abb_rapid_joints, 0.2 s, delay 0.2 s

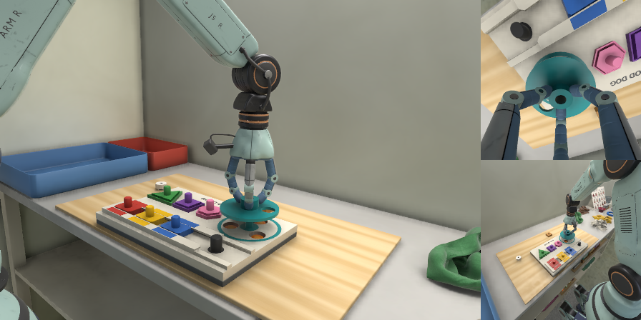R joints 22 14 107 6 49 -59, 408 -162 882, 0 1 -100, 83 55 1, 30, tips 0 -23 146, 20 12 146, -20 11 146. Torso joints 164. Base. Camera -139 -562 1130, 76 60 -24, 62 -78 3
MoveAbsJ [21.7,14.4,106.7,6.2,48.8,-58.9], vmax, fine, tool0;
g_MoveTo 30.5;
Set_thumb [0.0,-23.4,145.9];
Set_index [20.5,11.8,146.2];
Set_middle [-19.6,11.4,145.9];
Set_torso [164.1];
Set_base [0.0,0.0,0.0];

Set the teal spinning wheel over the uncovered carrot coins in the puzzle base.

MoveAbsJ [21.3,16.8,107.5,5.8,45.8,-58.4], vmax, fine, tool0;
g_MoveTo 15.9;
Set_thumb [0.0,-9.0,139.9];
Set_index [1.5,1.0,136.3];
Set_middle [-0.8,1.2,136.0];
Set_base [0.0,-0.2,0.0];
